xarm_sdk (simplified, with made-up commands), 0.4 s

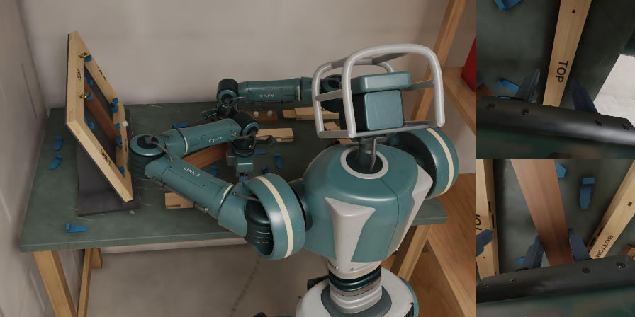R 519 81 76, 1 0 -100, 99 15 1, 41. L 373 103 68, 0 0 -100, -93 37 0, 54. Base. Camera -576 643 1149, 65 -36 -67, -45 -89 4
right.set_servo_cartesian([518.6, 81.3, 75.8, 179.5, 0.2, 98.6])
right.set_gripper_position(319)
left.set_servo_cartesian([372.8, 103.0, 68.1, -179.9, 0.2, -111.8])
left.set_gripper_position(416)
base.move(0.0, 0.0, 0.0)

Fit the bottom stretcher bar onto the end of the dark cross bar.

right.set_servo_cartesian([519.5, 80.9, 75.0, 179.9, 0.0, 98.6])
right.set_gripper_position(246)
left.set_servo_cartesian([373.8, 102.8, 67.5, -180.0, 0.2, -111.8])
base.move(37.7, 23.8, -9.6)
